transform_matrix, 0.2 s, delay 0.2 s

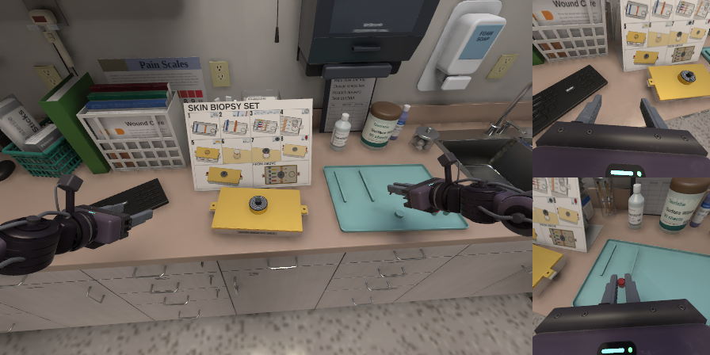R 545 -397 135, 75 26 -61, 33 -94 0, 12. L 467 295 179, 73 -22 -64, -28 -96 0, 69. Base. Head -3 46. Camera 134 -5 625, 69 -4 -72, -5 -100 0
right matrix: 0.577 0.330 0.747 0.545 0.200 -0.944 0.263 -0.397 0.792 -0.002 -0.610 0.135; gripper: 0.012
left matrix: 0.616 -0.285 0.734 0.467 -0.184 -0.959 -0.217 0.295 0.766 -0.001 -0.643 0.179; gripper: 0.069
base: 0.000 0.000 0.000
head: -0.054 0.801

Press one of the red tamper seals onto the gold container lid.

right matrix: 0.573 0.354 0.739 0.551 0.214 -0.935 0.282 -0.295 0.791 -0.004 -0.612 0.135; gripper: 0.000
head: -0.055 0.801
